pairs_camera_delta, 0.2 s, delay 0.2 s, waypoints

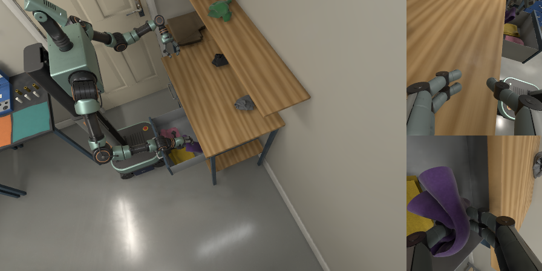R -75 41 1518, 74 -2 68, 56 -55 -62, 12, tips 0 -33 145, 12 -4 144, -12 -4 145. L -212 -584 1682, 38 87 31, -83 47 -31, 39, tips 0 28 145, 12 -28 146, -12 -27 147. Base. Camera 2148, -6 -44 -90

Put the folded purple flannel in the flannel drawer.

R: position x=+9 y=+3 z=+16 rotation rx=+0.7 ry=+1.6 rz=-0.8 grip=-12 thumb thumb_x=+0 thumb_y=+3 thumb_z=-1 index index_x=+0 index_y=-2 index_z=-1 middle middle_x=+0 middle_y=-2 middle_z=-1 | L: position x=+0 y=+0 z=+0 rotation rx=-0.2 ry=+0.1 rz=+0.1 thumb thumb_x=+0 thumb_y=+0 thumb_z=+0 index index_x=+0 index_y=-1 index_z=+0 middle middle_x=+0 middle_y=+0 middle_z=+0 | base forward=+0 left=+0 turn_left=+0.0
